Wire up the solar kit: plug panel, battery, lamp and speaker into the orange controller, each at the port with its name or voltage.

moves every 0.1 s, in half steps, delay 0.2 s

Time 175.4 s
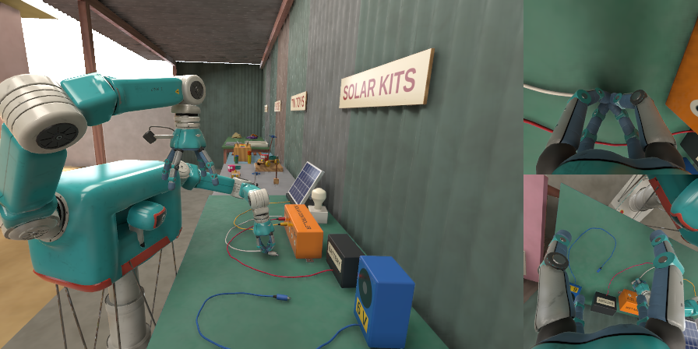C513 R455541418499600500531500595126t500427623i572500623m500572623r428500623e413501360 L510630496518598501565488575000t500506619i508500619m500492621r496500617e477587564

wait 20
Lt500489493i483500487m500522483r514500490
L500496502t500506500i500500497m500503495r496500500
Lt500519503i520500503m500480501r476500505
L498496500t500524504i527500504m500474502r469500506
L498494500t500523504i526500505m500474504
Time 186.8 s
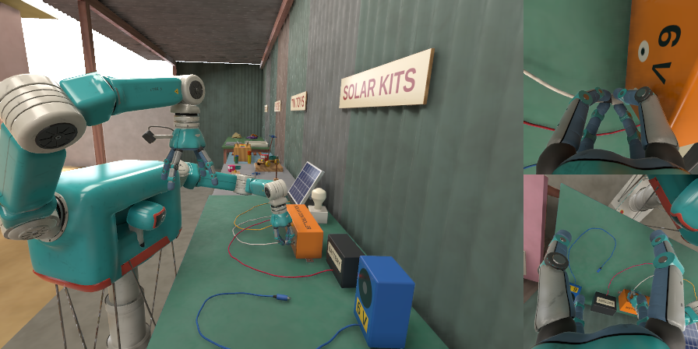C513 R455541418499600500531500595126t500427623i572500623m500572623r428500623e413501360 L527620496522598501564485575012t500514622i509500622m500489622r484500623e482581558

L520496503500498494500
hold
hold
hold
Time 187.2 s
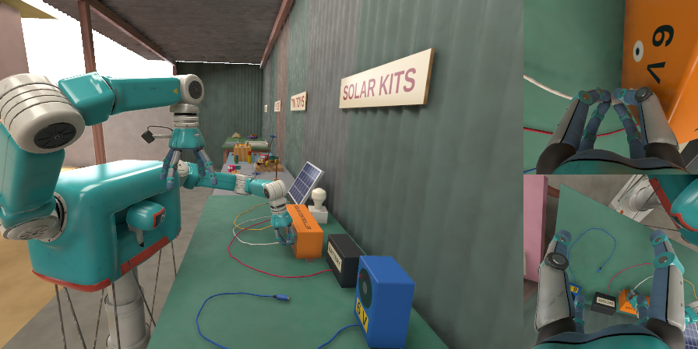C513 R454541418499600500531500595126t500427623i572500623m500572623r428500623e413501360 L528621496524597501564483575012t500514622i509500622m500489622r484500623e482581558

L506496502500500500500t500479487i471500476m500531476
L504496502t500488492i481500485m500520485r522500485
L500498502t500506500i505500498m500496498r500500497
Lt500519501i523500501m500478501r483500500
L498496502t500521502i526500502m500475502r480500501
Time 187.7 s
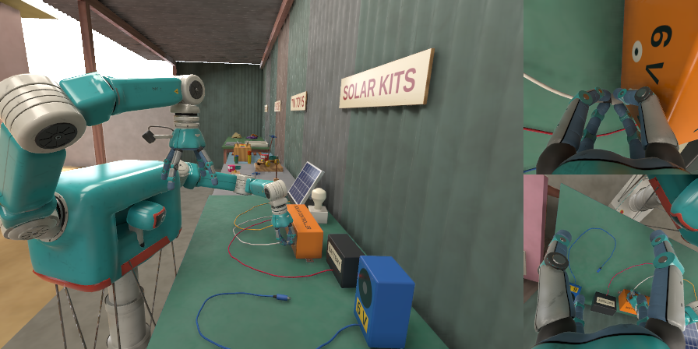C513 R455541418499600500531500595126t500427623i572500623m500572623r428500623e413501360 L528621496524597501564483575012t500515621i510500622m500489622r484500623e482581558

L496494500t500520502i524500502m500477502r479500502
L498482500t500515500i511500500m500489500r490500500
L494470496t500511500i503500500m500497500r497500500
L481460481
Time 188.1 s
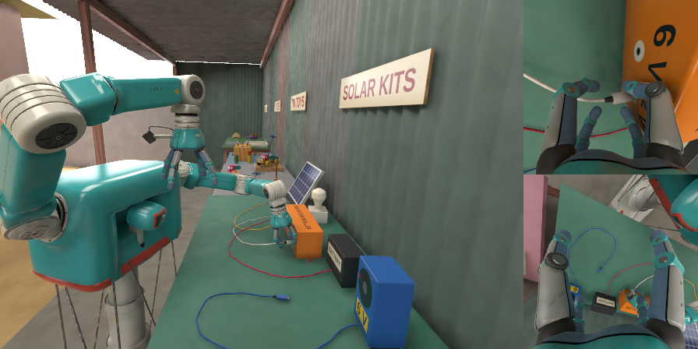C513 R455541418499600500531500595126t500427623i572500623m500572623r428500623e413501360 L527620496524597502564483575055t500534623i534500623m500466623r466500623e482581558

L464458460500504502500t500497499i495500499m500505499r505500499
L454468435500508504500t500485498i485500496m500515496r515500496e524474457
L457480414500512504500t500498500i501500500m500499500r500500501e527476442
L470498402500512504500t500500501i501500501m500499501r499500501
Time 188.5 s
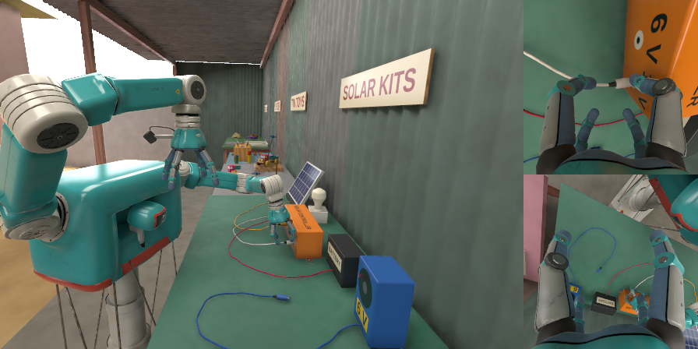C513 R455541418499600500531500595126t500427623i572500623m500572623r428500623e414501360 L523613490524597501565483574060t500540623i533500623m500467623r467500623e485577553

L484512395500512504500t500502501i508500502m500492502r492500502
L492518392500514504500i504500501m500496501
L494518392500514502500r497500500
L494520392500512502500
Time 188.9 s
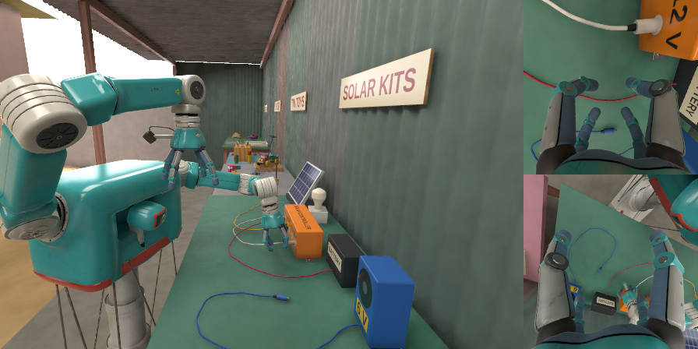C513 R455541418499600500531500595126t500427623i572500623m500572623r428500623e413501360 L518614469521598499572485568055t500536623i533500623m500467623r467500623e490577535

L494522394498512502500
L494524404498512504500
L495528416500510502500
L496526434500506500500
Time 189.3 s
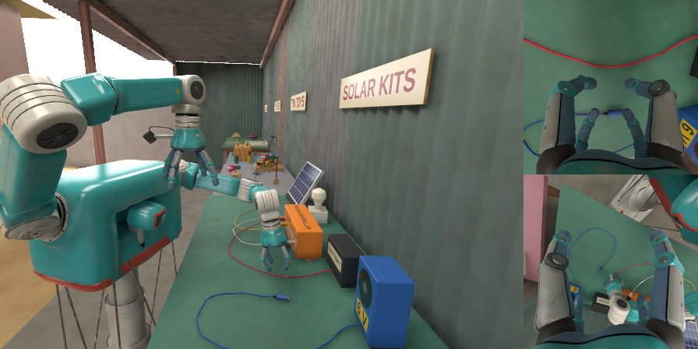C513 R455541418499600500531500595126t500427623i572500623m500572623r428500623e413501360 L517619446518598497578487561056t500535623i534500623m500466623r465500623e489578514

L495520452
L497510476
L498502492
L500498500
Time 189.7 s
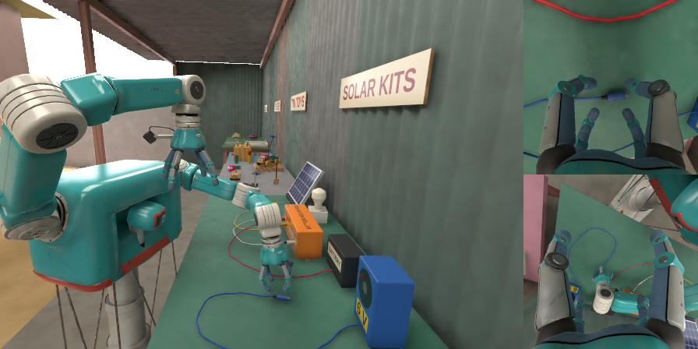C513 R455541417499600500531500595126t500427623i572500623m500572623r428500623e413501360 L516625432517599497581488558056t500535623i534500623m500466623r465500623e486578503

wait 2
L498498500t500496500i496500500m500505500r504500500
L496500498t500489500i490500500r511500500
L494504496i495500500m500506500
L494506494t500495500i495500500m500506500r505500500
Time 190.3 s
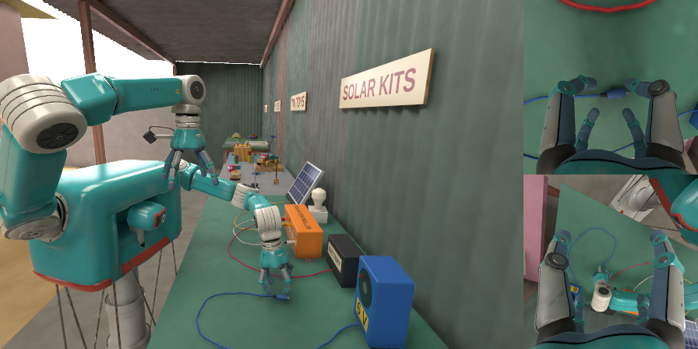C513 R455541418499600500531500595126t500427623i572500623m500572623r428500623e413501360 L516625432517598497581488558052t500533623i533500623m500467623r467500623e486578502

L496506494t500498500i496500500m500506500r503500500
L496506494t500498499i496500499m500503499r503500499
L494506494t500493498i490500497m500508497r510500497
L496506496t500498500i497500499m500504499r503500499
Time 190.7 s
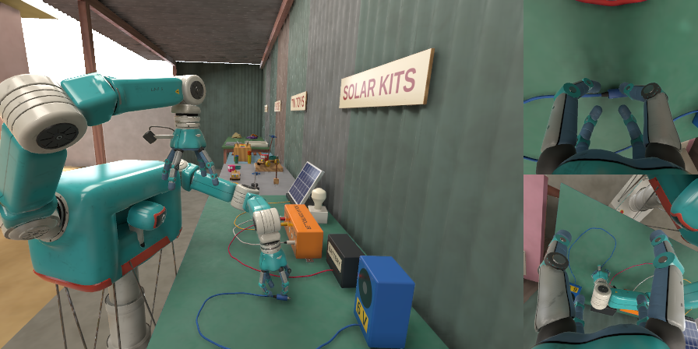C513 R455541418499600500531500595126t500427623i572500623m500572623r428500623e413501360 L516627431517598497581488558038t500525623i526500623m500474623r475500623e486579501

L496508498t500496499i493500498m500508498r507500498
L498508500t500503501i503500501m500498501r496500501
L498508500r496500502
L498508500i504500502m500496502r495500502
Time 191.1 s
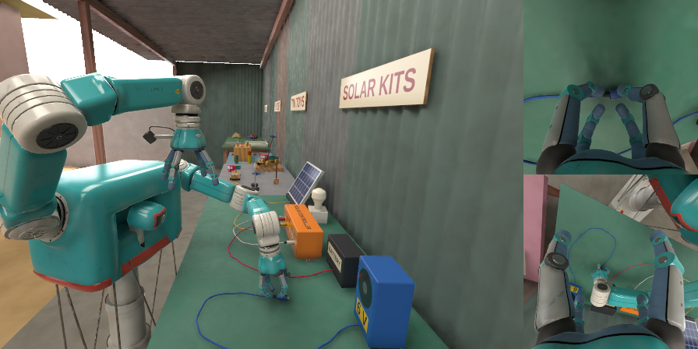C513 R455541418499600500531500595126t500427623i572500623m500572623r428500623e413501360 L515629430517598497581488558027t500521622i520500621m500480621r481500621e485580501

L498508500
L498508500
L498508500
L498496500
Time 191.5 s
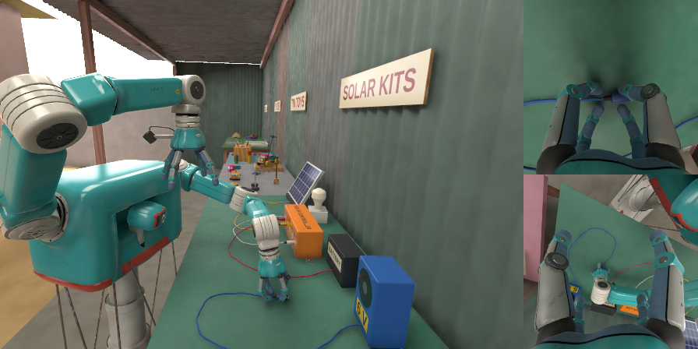C513 R455541418499600500531500595126t500427623i572500623m500572623r428500623e413501360 L515631430517598497581488558034t500523623i524500623m500477623r477500623e485581501

Lm500499500
Li501500500
hold
hold
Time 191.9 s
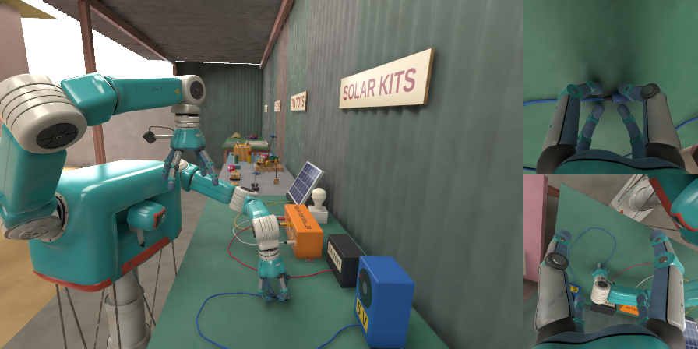C513 R455541418499600500531500595126t500427623i572500623m500572623r428500623e413501360 L515631430517599497581488558034t500523623i524500623m500477623r476500623e485581500

hold
L498498500t500496500i495500500m500505500r505500500
hold
L498498500t500496500r505500500
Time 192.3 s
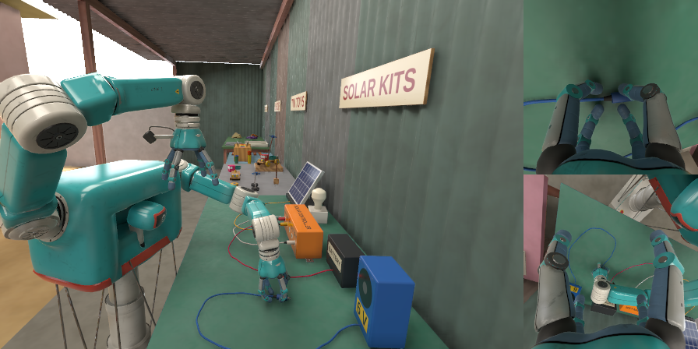C513 R455541418499600500531500595126t500427623i572500623m500572623r428500623e413501360 L515631430517598497581488558033t500523623i523500623m500477623r477500623e485581501

Lt500496500i495500500m500505500r506500500
Lt500496500i495500500m500505500r506500500
L498498500t500499500i495500500m500505500r506500500
Lt500501500i495500500m500505500r500500499
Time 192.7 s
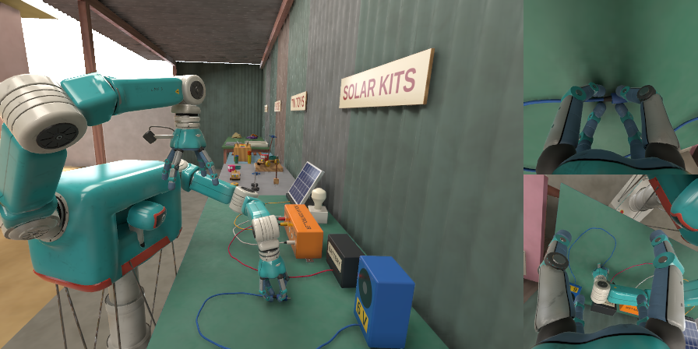C513 R455541418499600500531500595126t500427623i572500623m500572623r428500623e413501360 L515631430517598497581488558022t500518623i518500623m500483623r483500624e485581500

Li495500500m500505500
Li495500500m500505500
Li499500500m500505500
Lt500498499i497500498m500503498r503500498
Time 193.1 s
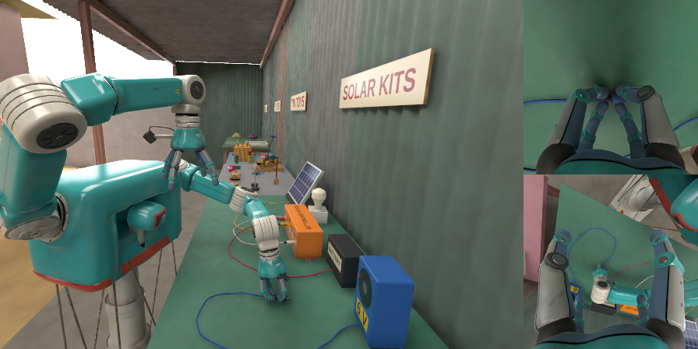C513 R455541418499600500531500595126t500427623i572500623m500572623r428500623e413501360 L515631430517598497581488558019t500519623i513500624m500488624r482500623e485581500

Lt500488495i483500490m500516490r517500492
Lt500480489i472500480m500527480r528500483
Lt500477486i467500474m500532474r532500477
Lt500482489i472500480m500527480r527500482
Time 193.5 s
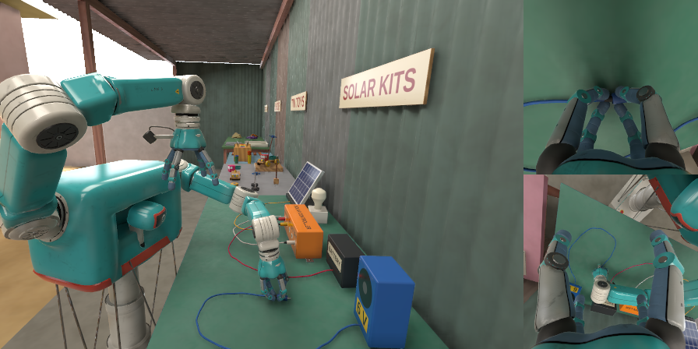C513 R455541418499600500531500595126t500427623i572500623m500572623r428500623e413501360 L515631430517598497581488558012t500516622i511500622m500490622r485500622e485581500

Lt500485492i477500485m500522485r523500486
hold
L498500502
hold
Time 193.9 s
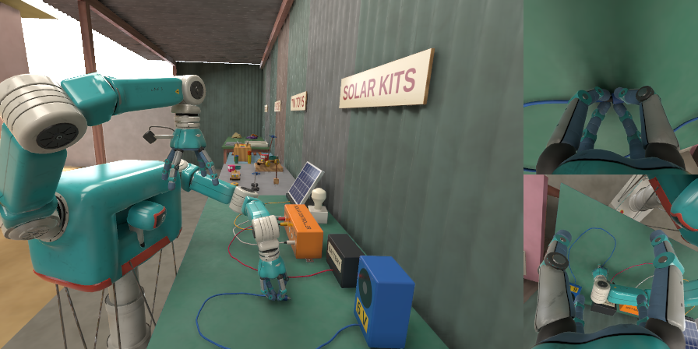C513 R455541418499600500531500595126t500427623i572500623m500572623r428500623e413501360 L515631430517598497581488558012t500516622i510500622m500490622r485500622e485581500

hold
Lt500484491i475500482m500525482r525500484
Lt500481489i472500479m500527479r528500481
Lt500479487i469500476m500530476r530500478
Li469500475m500530475r531500477
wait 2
L498482506
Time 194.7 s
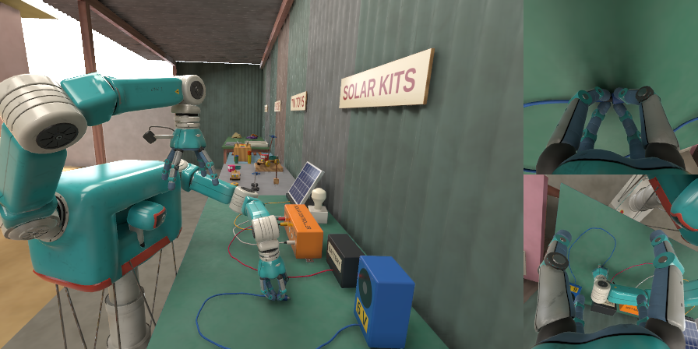C513 R455541418499600500531500595126t500427623i572500623m500572623r428500623e413501360 L515632430517598497581488558011t500515622i510500622m500491622r485500622e485581501

L499464516500498500500
L500452536500496500500t500482489i472500479m500527479r528500481
L499452560500494500500t500486492i477500485m500522485r523500486
L499460584500492500500
